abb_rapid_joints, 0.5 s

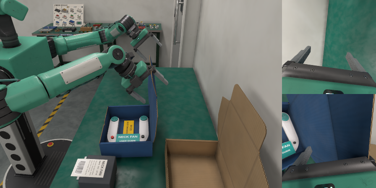R joints 113 43 -100 93 -104 61 -40, 756 -213 273, 70 12 -71, 71 6 71, 110. L joints 89 42 -65 99 60 -83 139, 726 213 277, 70 -8 -71, -71 3 -71, 109. Torso joints 509. Base. Camera 782 -897 687, -9 84 -53, 99 10 -1
T_ROB_R: MoveAbsJ [112.9,42.9,-99.7,93.5,-104.3,61.3,-39.7], vmax, fine, tool0;
T_ROB_R: g_MoveTo 110.0;
T_ROB_L: MoveAbsJ [89.5,42.2,-65.1,99.4,60.0,-83.3,139.0], vmax, fine, tool0;
T_ROB_L: g_MoveTo 109.5;
Set_torso [509.0];
Set_base [0.0,0.0,0.0];

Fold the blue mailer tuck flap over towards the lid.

T_ROB_R: MoveAbsJ [113.2,41.3,-99.8,91.1,-104.6,62.1,-40.4], vmax, fine, tool0;
T_ROB_R: g_MoveTo 80.0;
T_ROB_L: MoveAbsJ [89.4,42.3,-65.1,99.5,60.0,-83.3,139.0], vmax, fine, tool0;
Set_base [0.1,0.1,0.0];
